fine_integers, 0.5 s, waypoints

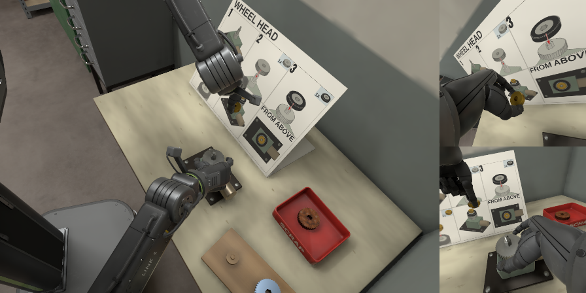R 498 -43 883, 12 76 -64, 99 -16 0, 43, tips 13 2 105, 12 77 105, 5 36 61, -8 33 53, -19 34 48. L 574 63 954, 0 0 -100, -64 -77 0, 14, tips 13 -20 104, 13 -57 105, 6 -37 53, -8 -36 47, -18 -35 43. Base. Camera 374 -377 1458, 21 53 -82, 96 -25 9
49793,-4319,88280,-18563,-15800,-8626,4260,1269,156,10456,1239,7710,10549,532,3642,6091,-842,3300,5349,-1865,3354,4762,57381,6282,95384,29537,-10655,69,1446,1328,-2021,10373,1322,-5706,10482,581,-3749,5275,-816,-3554,4713,-1815,-3486,4309,0,0,0

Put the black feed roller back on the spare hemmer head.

48272,-7971,89590,-18585,-15674,-8710,4438,1249,28,10457,1244,7834,10549,532,3647,6263,-847,3363,5463,-1803,3352,4937,57389,6260,95395,29460,-10836,-23,42,1459,-3605,9916,1530,-4111,9976,583,-3754,5273,-826,-3492,4735,-1756,-3398,4372,2,79,-4
